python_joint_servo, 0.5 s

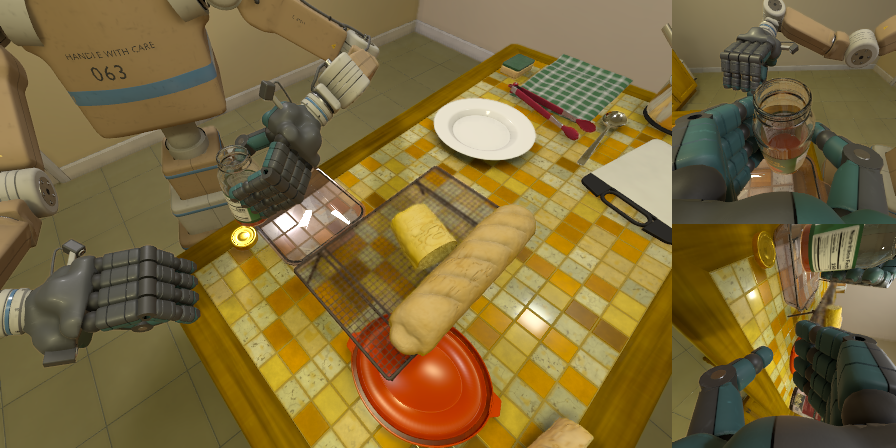R joints 50 9 67 71 -92 -65, 640 34 111, -1 87 -50, 0 50 87, 31, tips 0 -30 181, 43 26 183, 14 26 183, -14 26 183, -43 26 183. L joints 9 56 120 -75 61 -135, 474 182 162, 31 -85 -42, -94 -34 -1, 67, tips 0 48 180, 43 -44 184, 14 -44 184, -14 -45 184, -43 -45 184. Torso joints 443. Camera 911 241 588, -56 14 -81, 30 95 -4
right.servo_j([0.879, 0.166, 1.162, 1.246, -1.609, -1.133])
right.gripper.move(0.031)
right.move_thumb(0.000, -0.030, 0.181)
right.move_index(0.043, 0.026, 0.183)
right.move_middle(0.014, 0.026, 0.183)
right.move_ring(-0.014, 0.026, 0.183)
right.move_little(-0.043, 0.026, 0.183)
left.servo_j([0.162, 0.976, 2.092, -1.304, 1.064, -2.351])
left.gripper.move(0.067)
left.move_thumb(0.000, 0.048, 0.180)
left.move_index(0.043, -0.044, 0.184)
left.move_middle(0.014, -0.044, 0.184)
left.move_ring(-0.014, -0.045, 0.184)
left.move_little(-0.043, -0.045, 0.184)
torso.move(0.443)

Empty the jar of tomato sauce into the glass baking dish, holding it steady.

right.servo_j([1.049, -0.012, 0.878, 1.191, -1.698, -1.351])
right.move_index(0.043, 0.027, 0.183)
right.move_middle(0.014, 0.027, 0.183)
right.move_ring(-0.014, 0.027, 0.183)
right.move_little(-0.043, 0.027, 0.183)
left.servo_j([-0.017, 1.260, 2.113, -0.975, 0.942, -2.612])
left.gripper.move(0.052)
left.move_thumb(0.000, 0.029, 0.177)
left.move_index(0.043, -0.036, 0.183)
left.move_middle(0.014, -0.035, 0.182)
left.move_ring(-0.014, -0.035, 0.182)
left.move_little(-0.043, -0.035, 0.182)
